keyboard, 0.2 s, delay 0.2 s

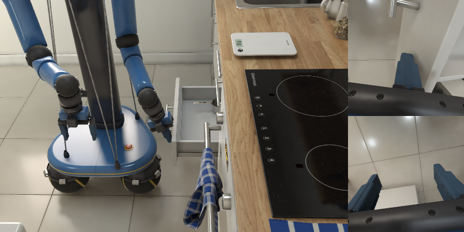R -378 905 1026, 0 100 0, 100 0 -4, 94. L -58 1053 1164, 34 94 -1, 94 -34 -4, 0. Camera 1115, -2 63 78, 100 4 0

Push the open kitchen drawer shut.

L> d48 s2 l7
